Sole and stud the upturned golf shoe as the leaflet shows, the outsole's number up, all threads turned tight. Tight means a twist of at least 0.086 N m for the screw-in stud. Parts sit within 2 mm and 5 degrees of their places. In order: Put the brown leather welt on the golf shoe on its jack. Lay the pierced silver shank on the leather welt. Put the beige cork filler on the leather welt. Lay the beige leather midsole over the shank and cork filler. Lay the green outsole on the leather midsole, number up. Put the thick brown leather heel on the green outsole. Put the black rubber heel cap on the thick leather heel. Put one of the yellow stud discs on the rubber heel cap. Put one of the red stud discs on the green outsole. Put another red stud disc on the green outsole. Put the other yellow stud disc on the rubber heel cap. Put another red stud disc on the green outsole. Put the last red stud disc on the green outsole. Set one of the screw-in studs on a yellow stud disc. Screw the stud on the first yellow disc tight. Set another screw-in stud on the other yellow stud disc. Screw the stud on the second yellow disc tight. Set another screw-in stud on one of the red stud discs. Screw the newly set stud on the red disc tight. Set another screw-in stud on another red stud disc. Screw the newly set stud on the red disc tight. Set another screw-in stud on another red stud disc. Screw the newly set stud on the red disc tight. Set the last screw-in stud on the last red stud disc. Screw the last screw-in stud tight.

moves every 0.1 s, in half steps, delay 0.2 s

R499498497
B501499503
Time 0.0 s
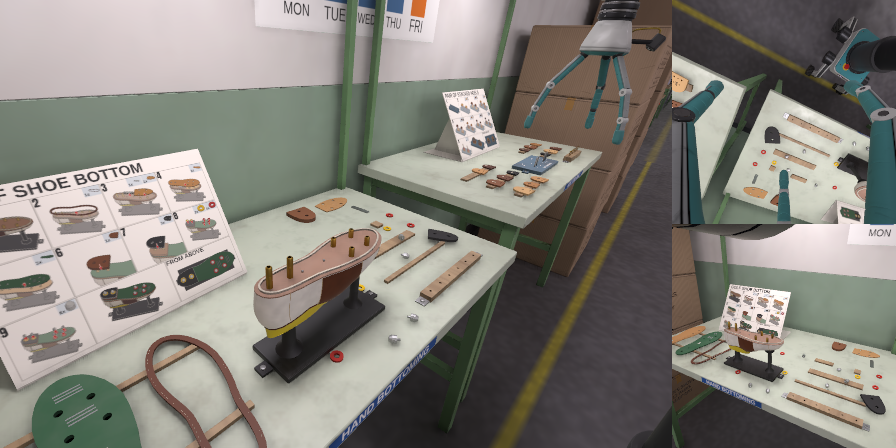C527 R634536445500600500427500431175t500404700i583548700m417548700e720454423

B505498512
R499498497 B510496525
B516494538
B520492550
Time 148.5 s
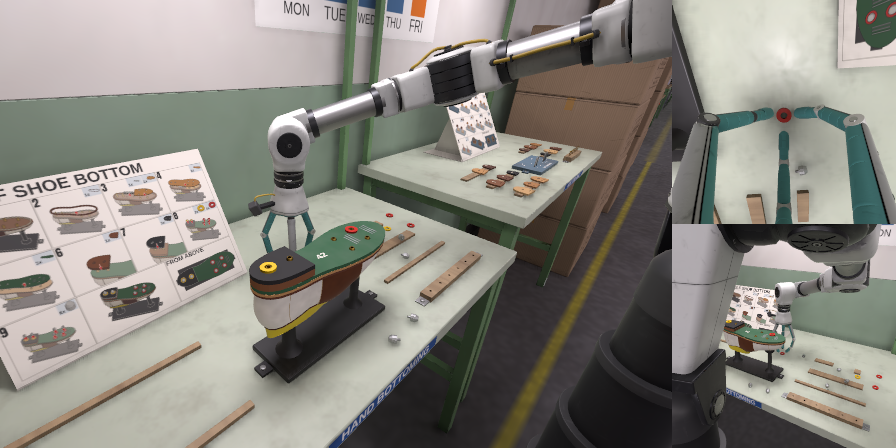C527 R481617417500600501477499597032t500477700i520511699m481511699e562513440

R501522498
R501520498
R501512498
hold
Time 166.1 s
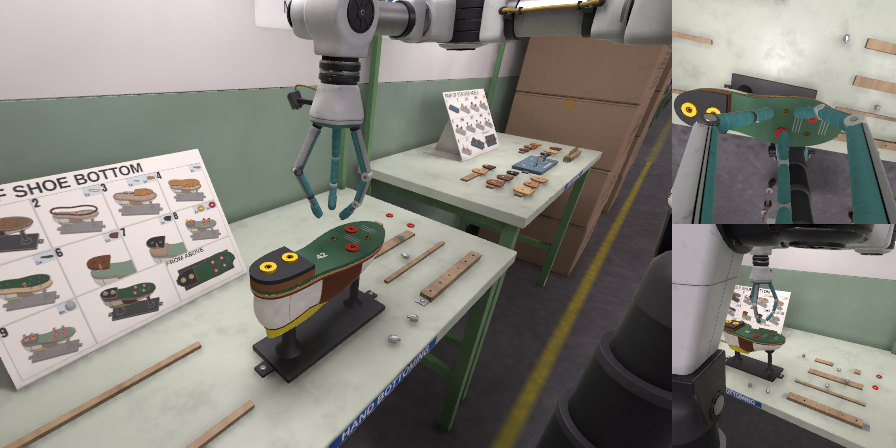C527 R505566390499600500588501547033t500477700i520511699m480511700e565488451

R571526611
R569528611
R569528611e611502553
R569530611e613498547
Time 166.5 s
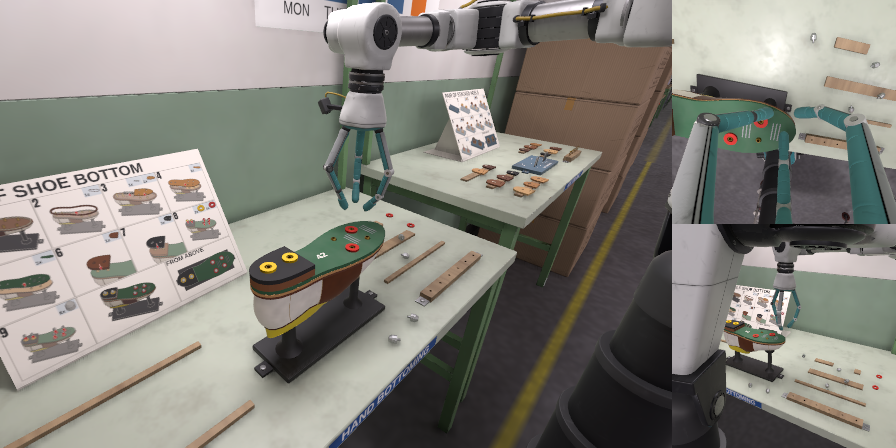C527 R516571409500600500588501548033t500477700i520511699m480511700e583490464

R569530611
R569532611
R569534611
R567536610
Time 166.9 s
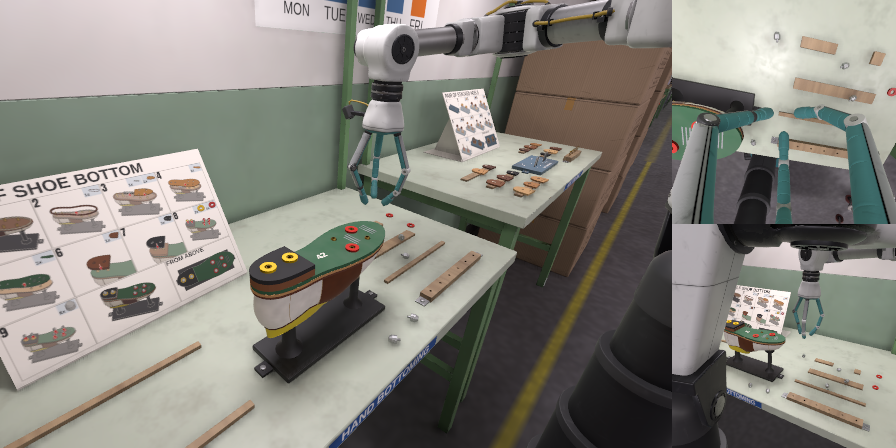C527 R528576429500600500588500548033t500477700i520511699m480511700e602490473

R567536610
R566538608
R566542608
R566546608e582502501
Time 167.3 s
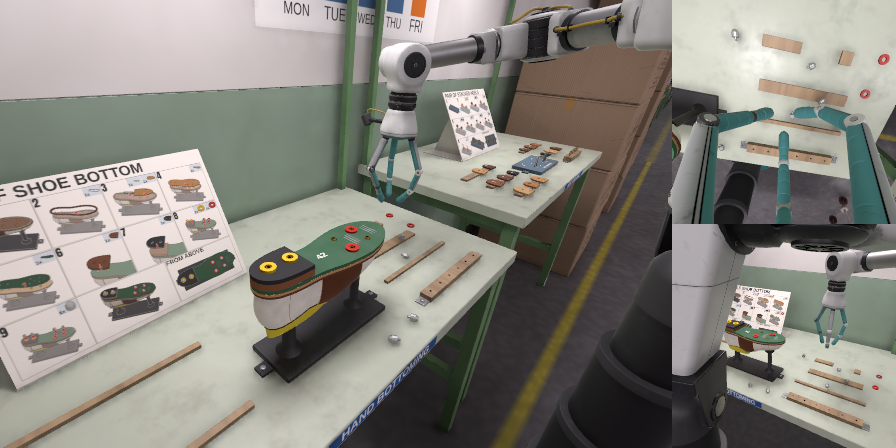C527 R539583448500600500588500548033t500477700i520511699m480511700e620491476

R565550605e570498500
R563554603
R562560600
R561568598
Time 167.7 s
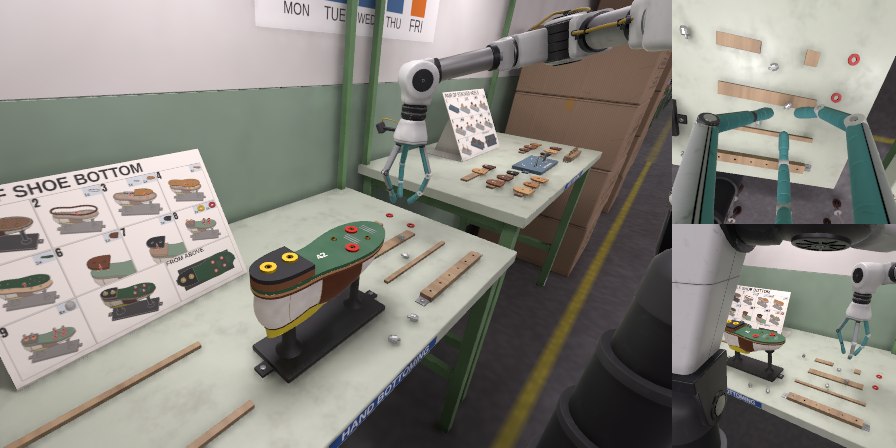C527 R550591467500600500588500548033t500477700i520511699m480511700e633492477

R557576590
R549586577
R539590561
R527582540
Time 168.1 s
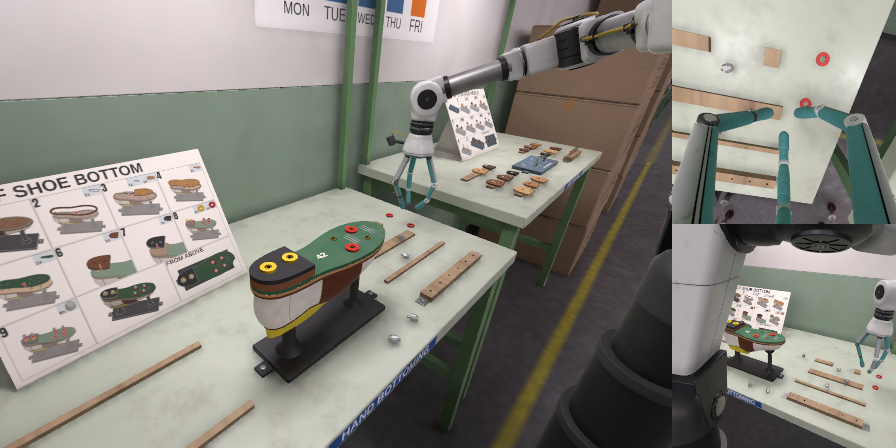C527 R560603484500600499588500548033t500477700i520511699m480511700e641494476

R516566522
R506540506
hold
hold
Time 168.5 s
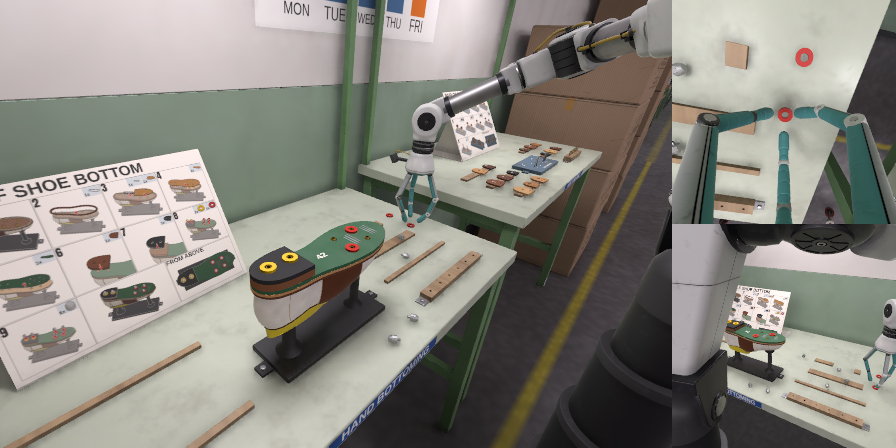C527 R564617491500600499588500548033t500477700i520511699m480511700e640498476

hold
R501496498
R501496498
hold
R501494498
hold
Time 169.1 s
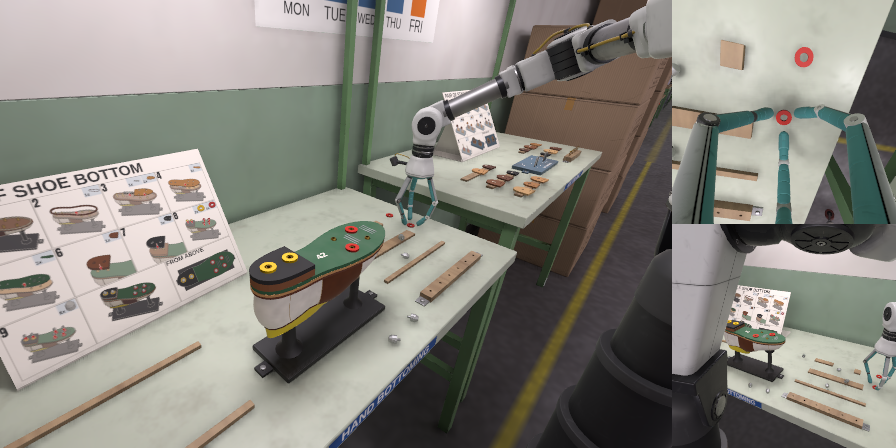C527 R565619491500600500588500547033t500477700i520511699m480511700e639499476

hold
hold
R501508496
R501516496t500504500i498499500m503499500
R501516496t500506500i496498500m504498500
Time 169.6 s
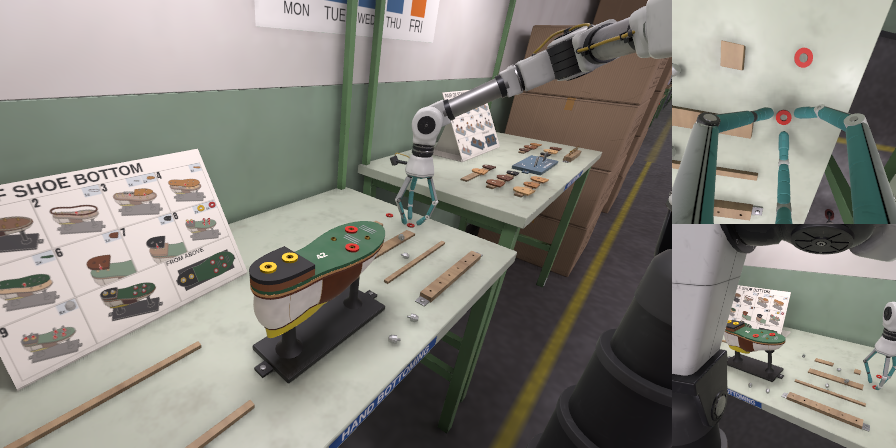C527 R564618492500600500588500547033t500477700i520511699m480511700e639499476

Rt500506500m504498500
Rt500506500i496498500m504497500
Rt500506500i496498500m504497500
Rt500506500m504498500
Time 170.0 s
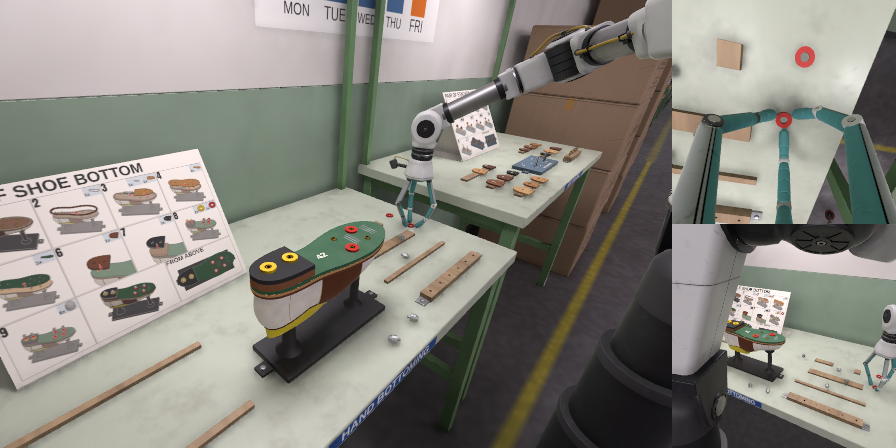C527 R565621492500600500588500548024t500482700i517509699m484510699e639500476

Rt500502500i496498500m505498500
Rt500504498i496498498m505498498
Rt500506497i493496497m507496497
R501494498
R501488498t500504499i495497499m506497498
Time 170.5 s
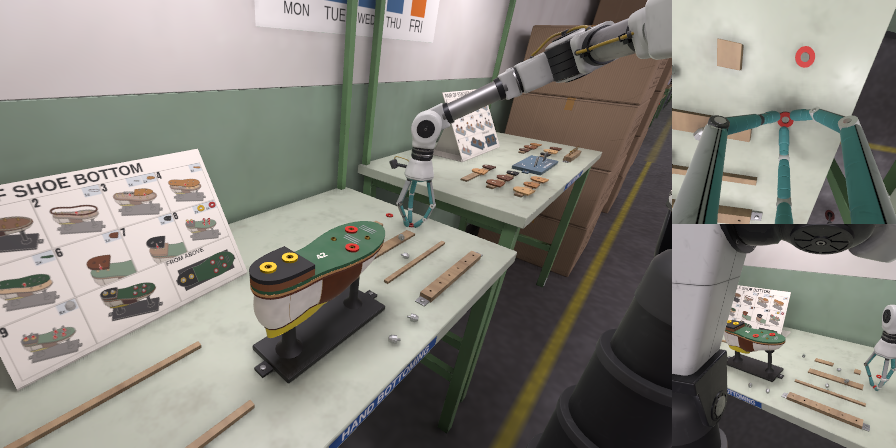C527 R565621491500600500588500547016t500487700i514508700m487507700e639500476

R501480498
R501476496
R501480496
hold
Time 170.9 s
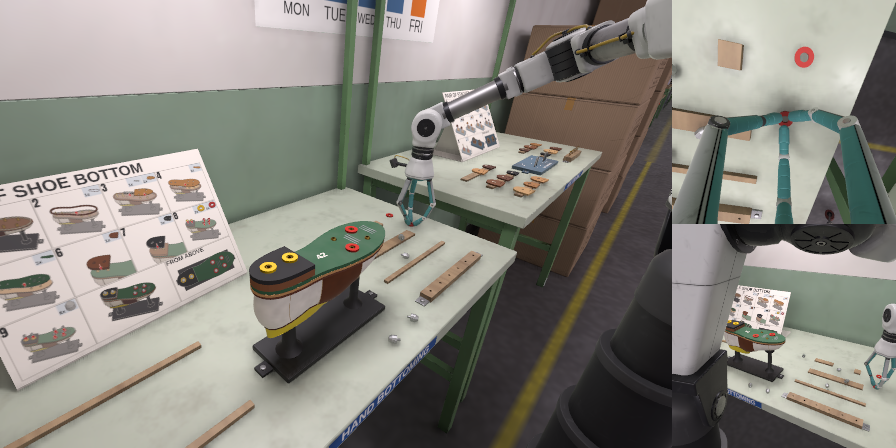C527 R565619492500600500588500547011t500491698i512507699m490506698e640499476

hold
hold
R498472493
R494446485
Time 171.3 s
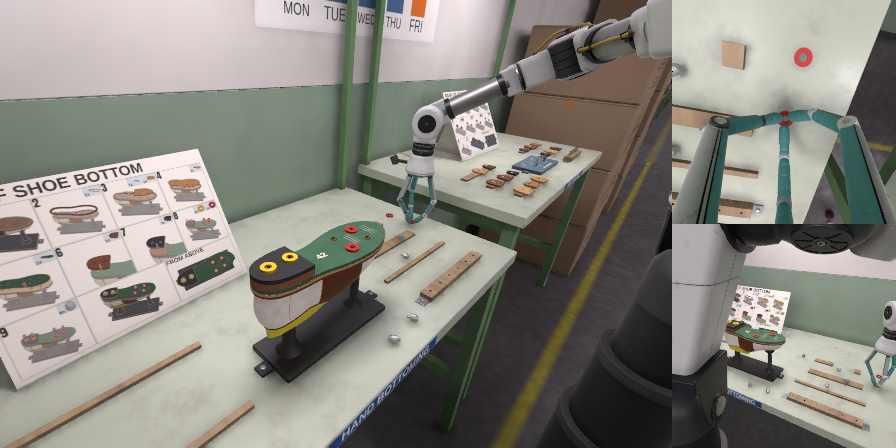C527 R565618491500600500588500548011t500490698i512507699m490506698e640499476

R483418467
R473404447
R459402426e492474504
R451406411e482476505
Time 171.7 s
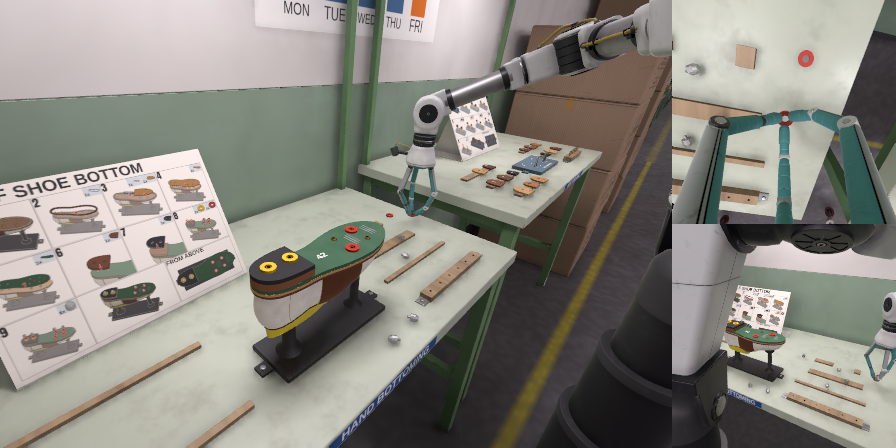C527 R563609489500600500588500548011t500490698i512507699m490506698e642496476

R445416398e465480505
R440424392
R437432389
R437438385
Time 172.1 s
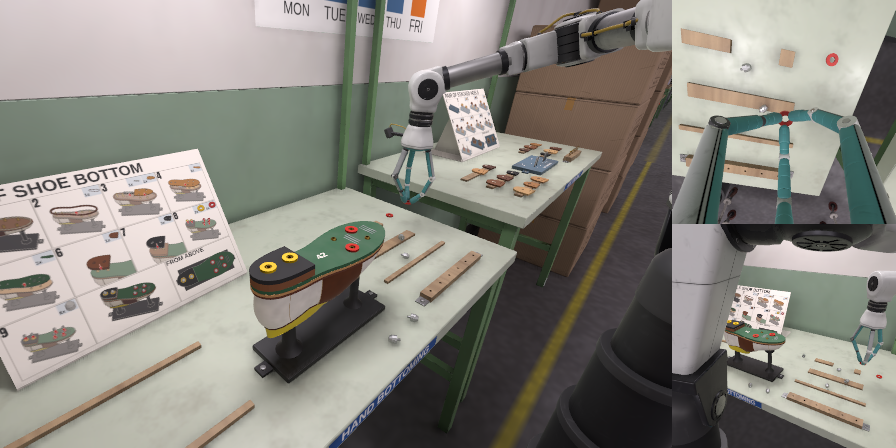C527 R553592472500600500588500547011t500490698i512507699m490506698e638491477

R437444383
R435448382
R436452380
R434454380e403496487
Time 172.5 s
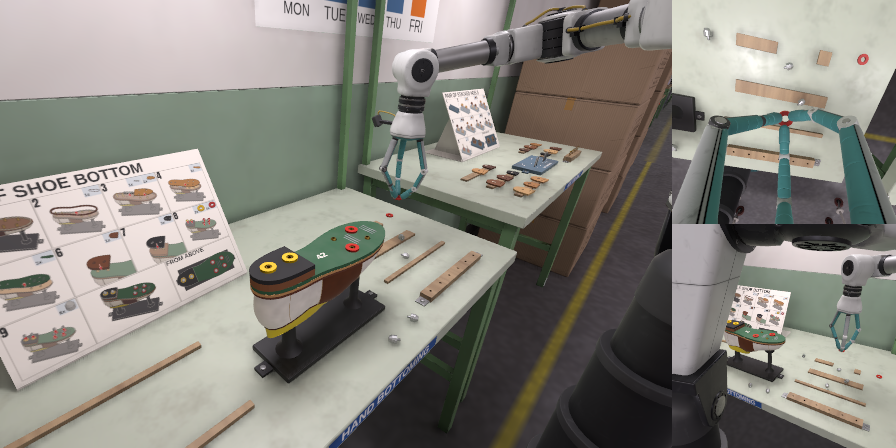C527 R542582452500600500588500548011t500490698i512507699m490506698e625491477

R434456380e402490485
R432458379
R434462380
R434462380
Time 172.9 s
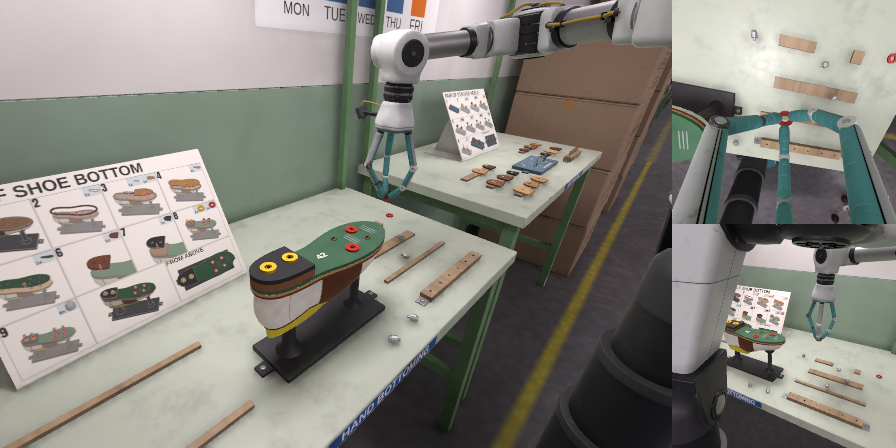C527 R532576435500600500588500547011t500490698i512507699m490506698e612490475

R433466377
R433468377
R431474375
R433482377
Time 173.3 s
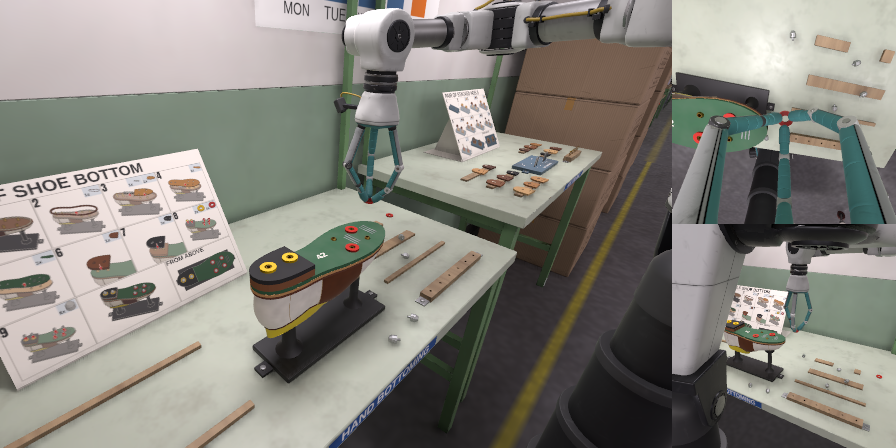C527 R519570412500600500588500547011t500490698i512507699m490506698e588489467

R435498382e402500432
R442516393
R460534424
R479546455
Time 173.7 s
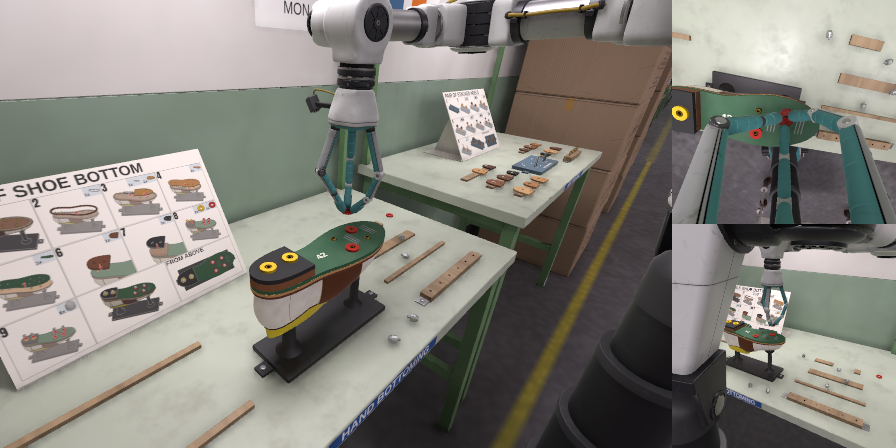C527 R509568394500600500588499547011t500490698i512507699m490506698e573489458

R493536483
hold
hold
hold
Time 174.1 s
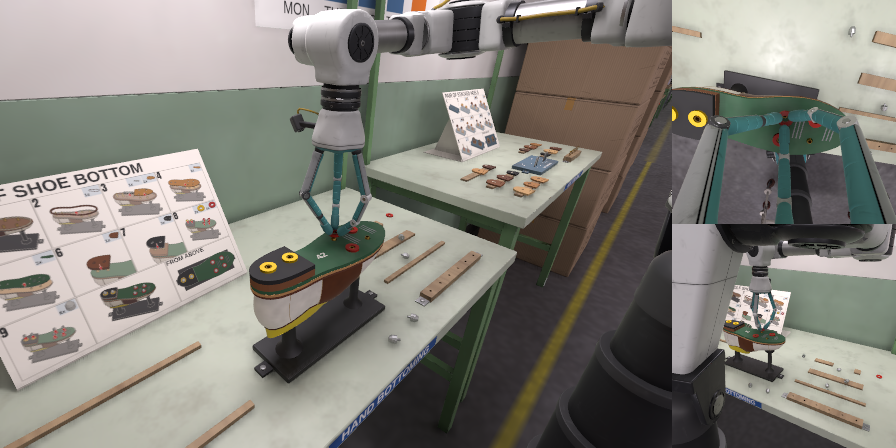C527 R505575387500600500588500547011t500490698i512507699m490506698e565493451

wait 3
R501500496
hold
hold
R499502496
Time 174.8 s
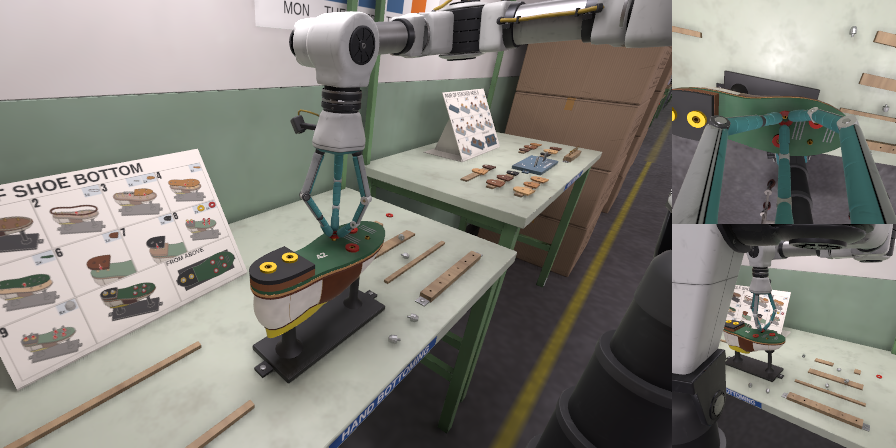C527 R505575387500600500588500547011t500490698i512507699m490506698e565493451

R499504497
R499508497
R499508497
R501506496
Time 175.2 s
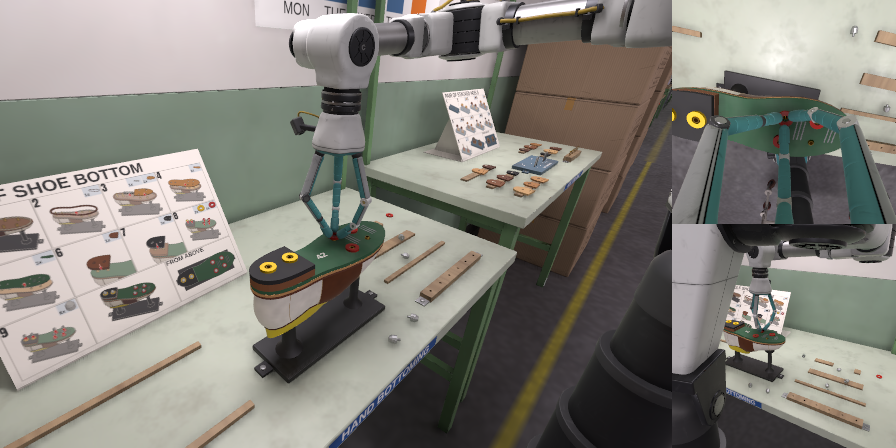C527 R505576386500600500588500547011t500490698i512507699m490506698e565493450

R501504496
R501502496t500499500i498499499m501499499
Rt500492500i503502500m495502500
Rt500487501i507505501m491505501
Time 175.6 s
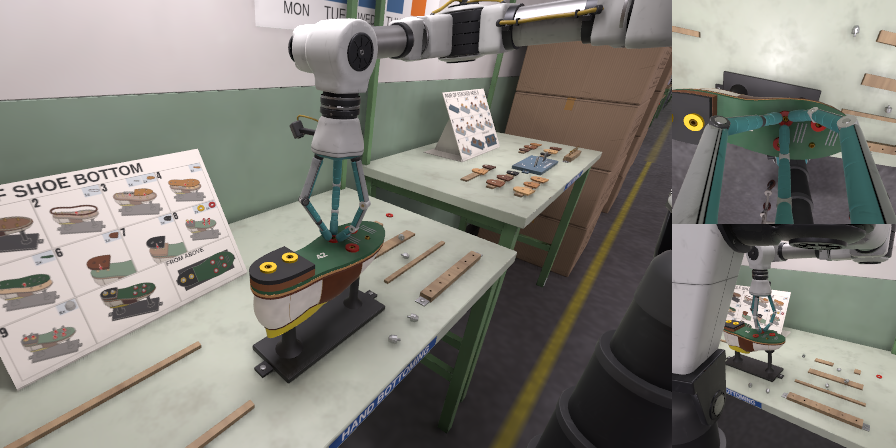C527 R504577386500600500588500547011t500490698i512507699m490507698e565494450

Rt500488501i508505501m491505501
Ri508505502m494503501
Ri503502500
Ri501500500
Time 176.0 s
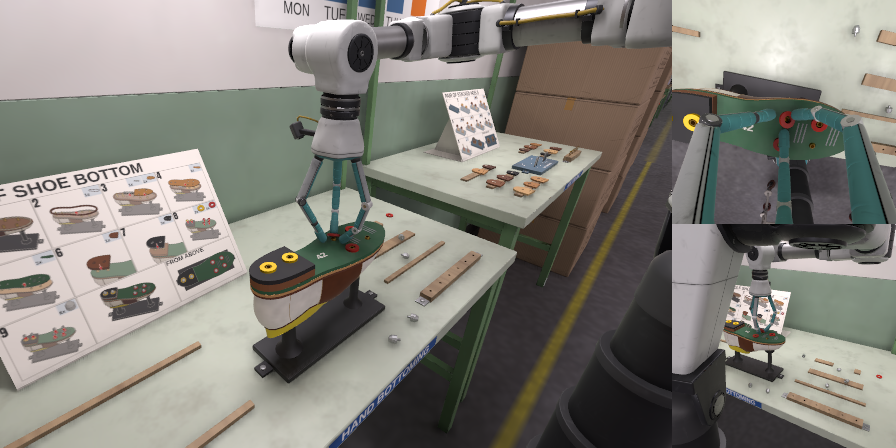C527 R505578386500600500588500547030t500478699i519511699m482511699e565494450

hold
Ri499500500
Ri499500500
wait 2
R504476506
R509458518
R520450549
R533460578
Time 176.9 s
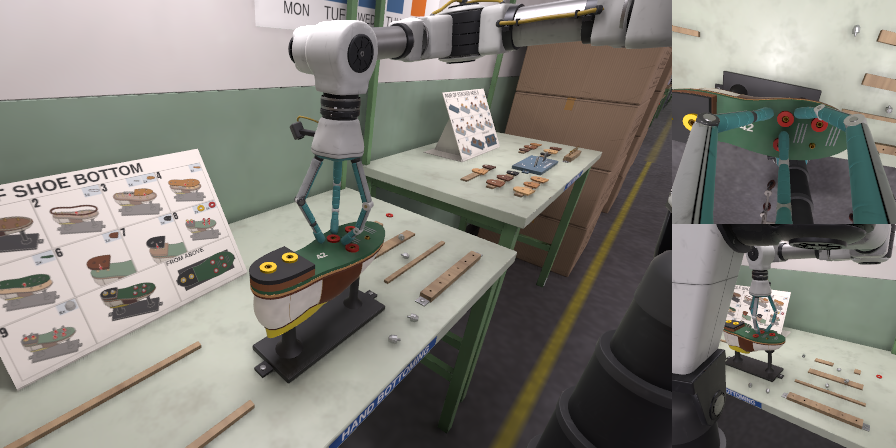C527 R505576387500600500588500547033t500477699i520512699m480511699e566492451

R544478605
R548494619
R548508623
R548516625
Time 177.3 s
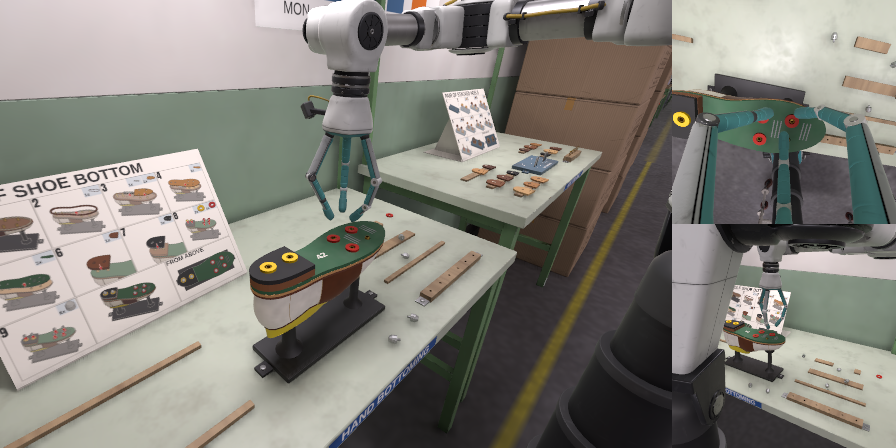C527 R510570401500600500588500547033t500477699i520512699m480511699e578490461

R548522623
R548526623
R551528622e594504535
R549530621e589502529
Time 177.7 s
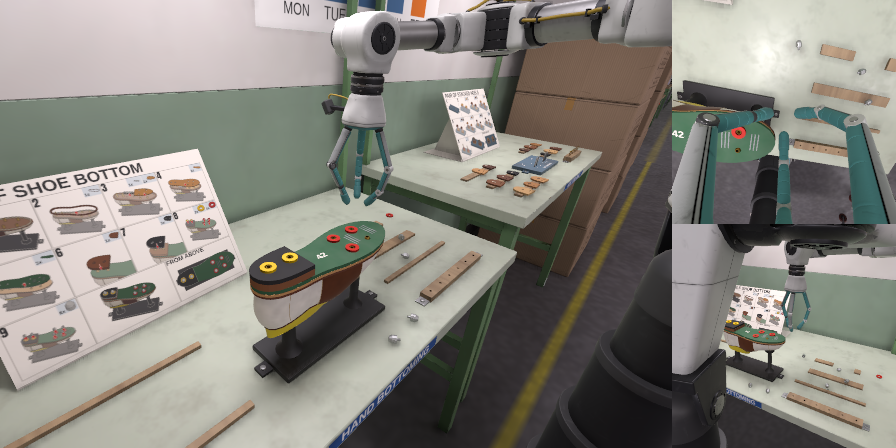C527 R518573422500600500588500548033t500477699i520512699m480511699e595491470

R549530621e589502525
R549534621e582502520
R549534621
R549536621
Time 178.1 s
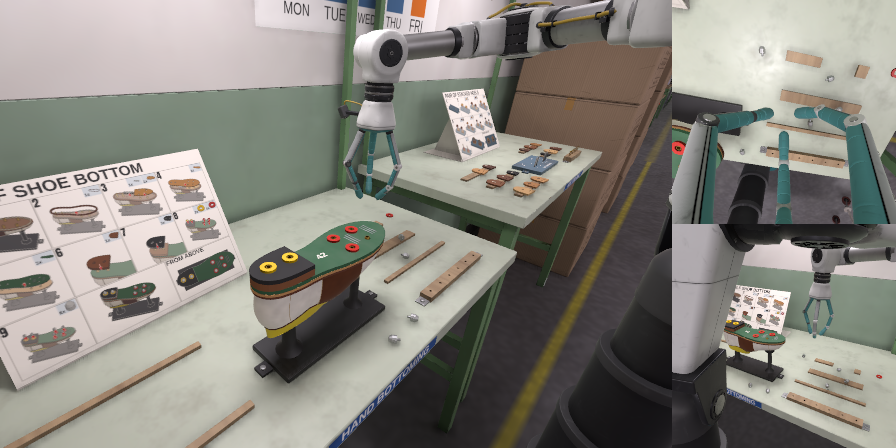C527 R525578441500600500588500548033t500477699i520512699m480511699e607491474

R547538620
R548542619
R546544618
R546548616
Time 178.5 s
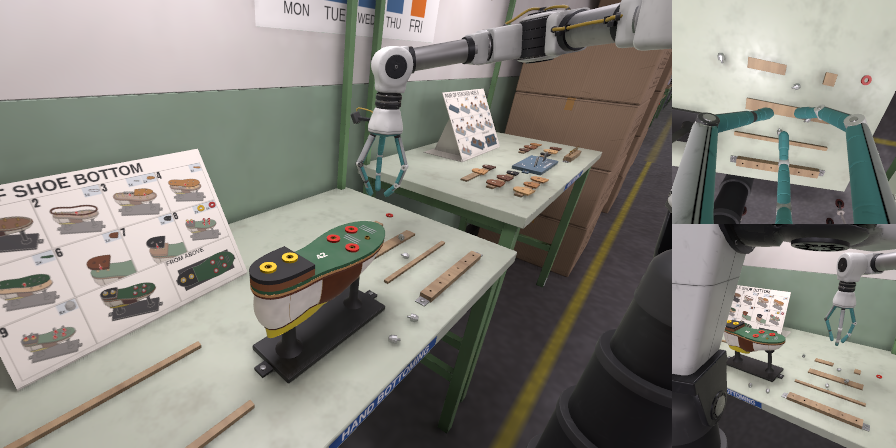C527 R534585465500600500588500548033t500477699i520512699m480511699e621492477

R544552615
R544558611
R543566607
R541574602
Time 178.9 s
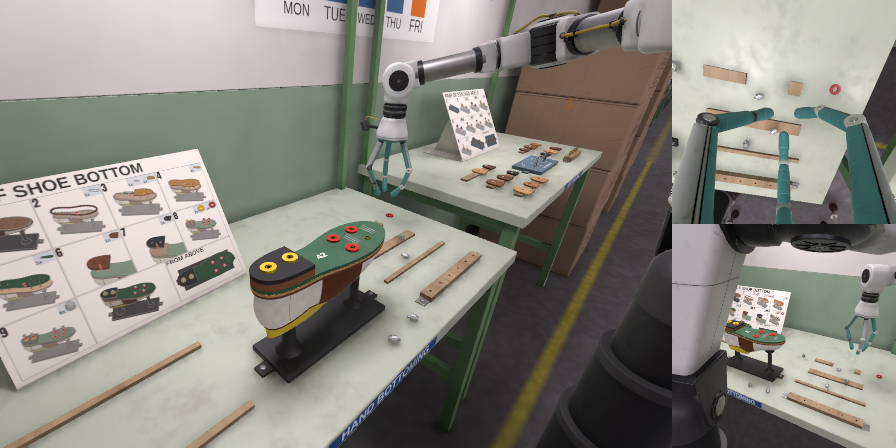C527 R541593483500600499588500548033t500477699i520512699m480511699e626494477

R537582586
R530586571
R521580547e473536491
R511566525
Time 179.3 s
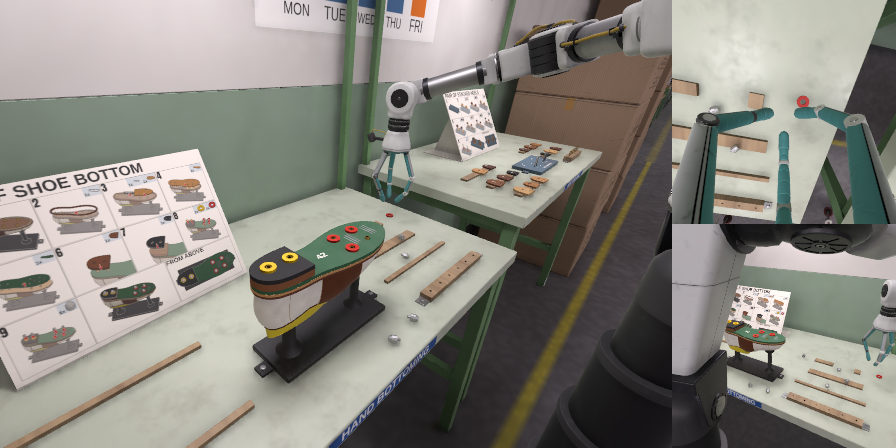C527 R548606501500600499588500547033t500477699i520512699m480511699e627499476

R505540510
hold
hold
R501496496
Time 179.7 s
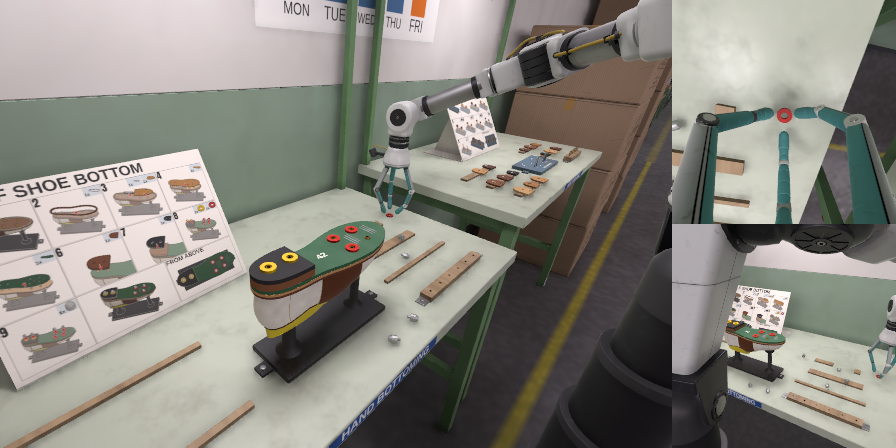C527 R550618508500600499588500548033t500477699i520512699m480511699e623504475

hold
hold
hold
hold
R499494496
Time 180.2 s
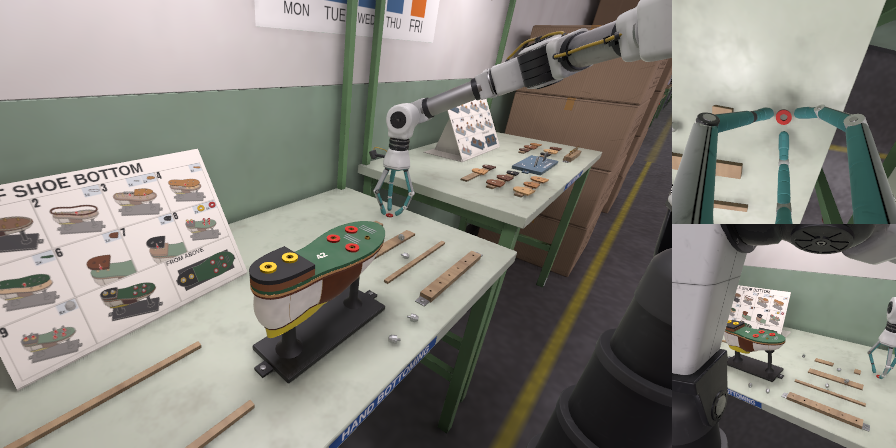C527 R550619508500600500588500547033t500477699i520512699m480511699e623504475

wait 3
R501506498
R503514499t500502500i498499500m502499500
R501516496t500505500i496497500m504498500
R501508496m504498500
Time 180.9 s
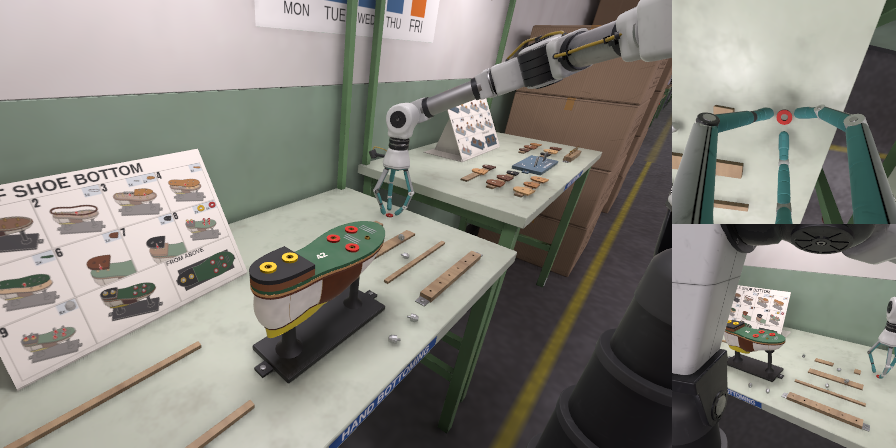C527 R550619508500600500588500547033t500477699i520512699m480511699e623504475

R501500496t500505500i496497500m504498500
Rt500505500i496498500m504498500
Ri496498500m504498500
Rt500505500i496498500m504498500
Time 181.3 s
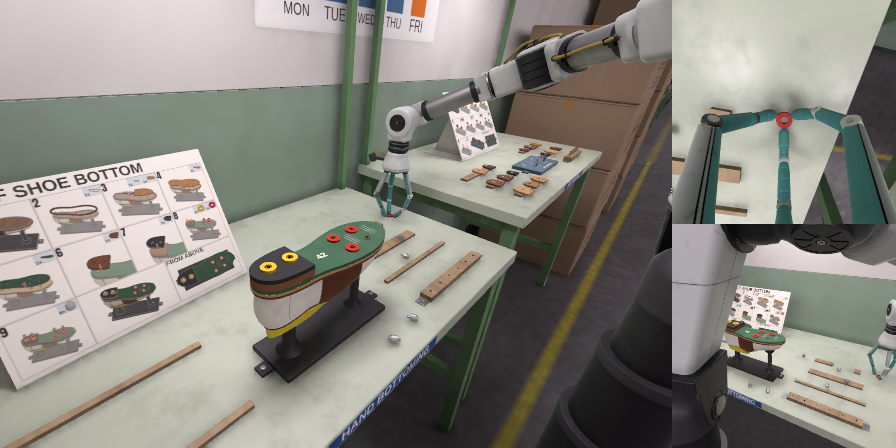C527 R550621508500600500588500548023t500482699i516509699m484509699e622506474

Rt500502499i498499499m502498499
Rt500505498i493496497m507496497
hold
Rt500505499
R501494496i495497499
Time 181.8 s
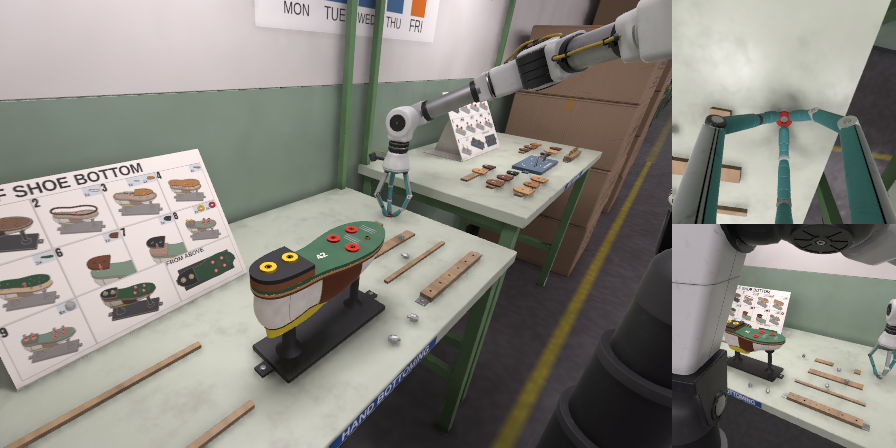C527 R550621508500600500588500547011t500488698i511506698m489506698e622506474

R501488496
R501480498
R501476498
R501480496
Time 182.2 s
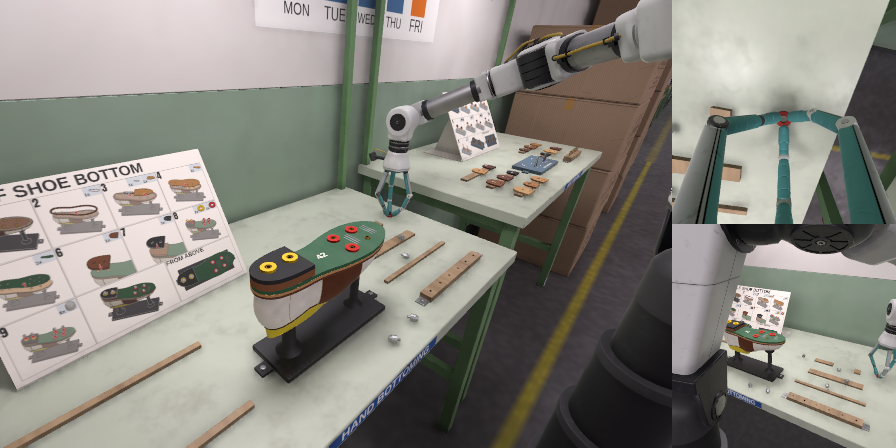C527 R550620508500600500588500547011t500489699i510506699m489506698e623505474

R501488496
hold
hold
R498474487
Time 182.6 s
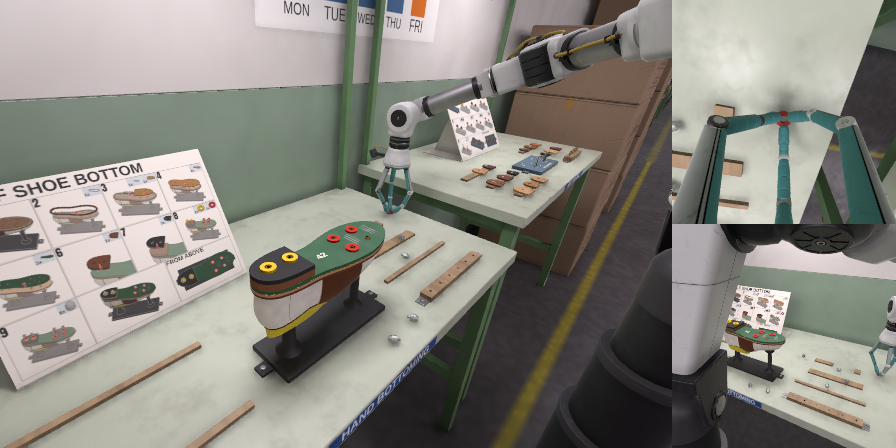C527 R550618508500600500588500547011t500489699i510506699m489506698e624504475

R494452475
R489428450
R484420427
R477418404
R473422390
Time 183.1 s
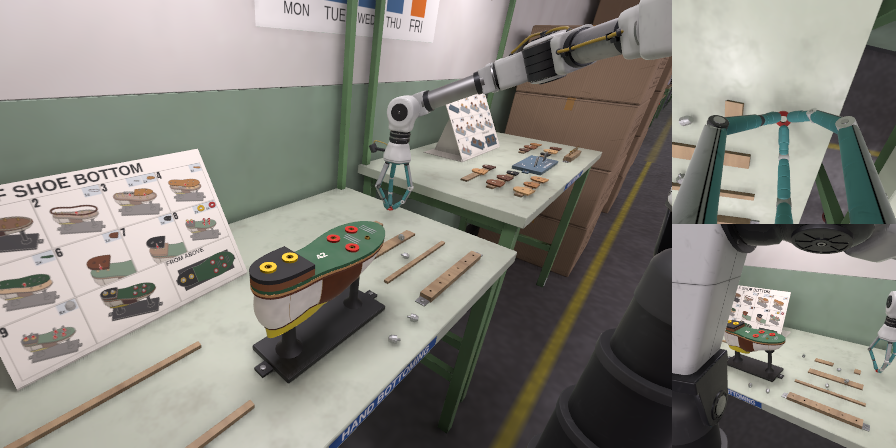C527 R549612505500600500588500547011t500489699i510506699m489506698e626501476

R471428381
R471432377
R469436374
R469440374e477484501
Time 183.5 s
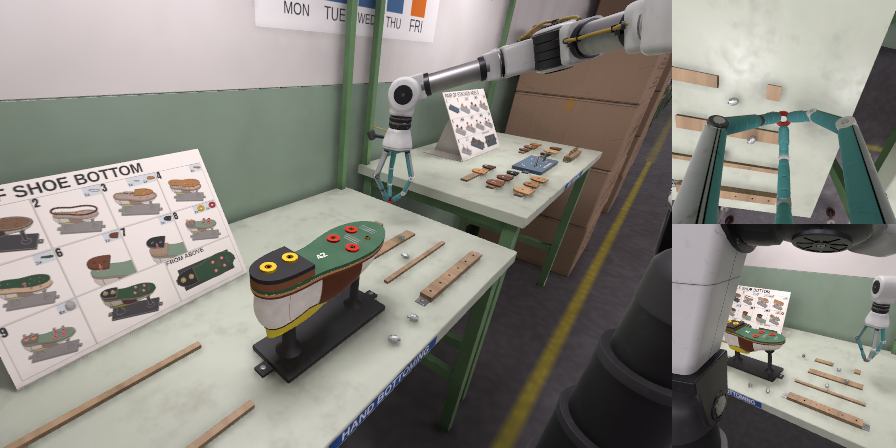C527 R544598485500600501588500548011t500489699i510506699m489506698e629495477

R469444374e468484500
R470446372e456482498
R470448372e451488497
R469448370
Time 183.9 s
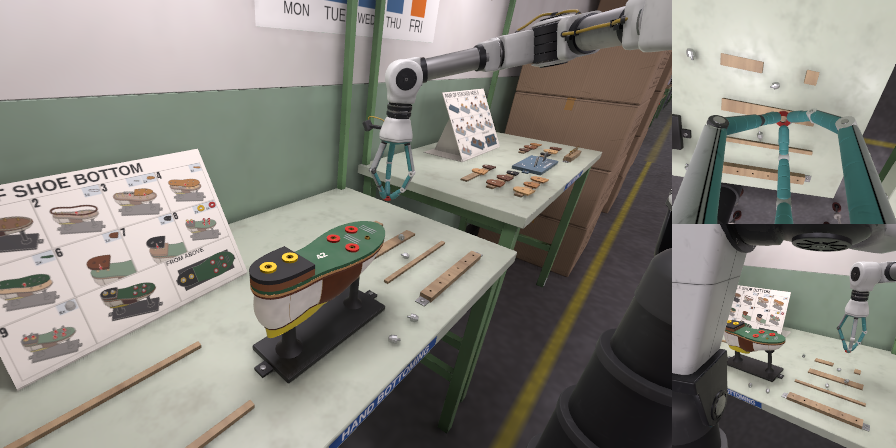C527 R539588464500600501588500547011t500489699i510506699m489506698e623492477

R469450370
R469450370
R467454369
R467456369
